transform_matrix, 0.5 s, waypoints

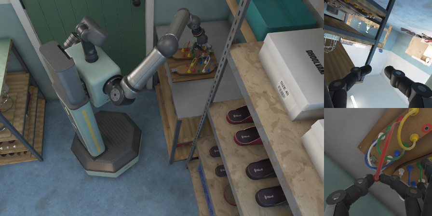R 678 -249 954, 33 -27 -90, -27 89 -37, 6, tips 0 -15 143, 23 78 145, 0 9 145, -23 78 145. L -82 306 407, -99 -9 -7, 11 -95 -30, 21, tips 0 20 145, 23 -101 130, 0 -19 147, -23 -102 129. Base. Camera -307 -932 2089, 37 39 -84, 76 -64 4
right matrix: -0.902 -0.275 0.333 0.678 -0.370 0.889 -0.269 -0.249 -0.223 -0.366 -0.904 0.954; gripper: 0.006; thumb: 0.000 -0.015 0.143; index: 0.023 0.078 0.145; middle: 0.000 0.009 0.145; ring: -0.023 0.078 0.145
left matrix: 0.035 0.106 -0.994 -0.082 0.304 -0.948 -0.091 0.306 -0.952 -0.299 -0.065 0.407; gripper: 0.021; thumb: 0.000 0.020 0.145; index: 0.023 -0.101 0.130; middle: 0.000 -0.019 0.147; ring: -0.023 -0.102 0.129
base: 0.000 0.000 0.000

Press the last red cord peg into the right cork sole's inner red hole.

right matrix: -0.456 -0.802 0.387 0.646 -0.888 0.384 -0.252 -0.213 0.054 -0.458 -0.887 0.945; gripper: 0.000; thumb: 0.000 0.009 0.131; middle: 0.000 -0.026 0.121
left matrix: 0.034 0.106 -0.994 -0.082 0.303 -0.949 -0.091 0.306 -0.952 -0.298 -0.064 0.407; index: 0.023 -0.103 0.129; middle: 0.000 -0.018 0.147
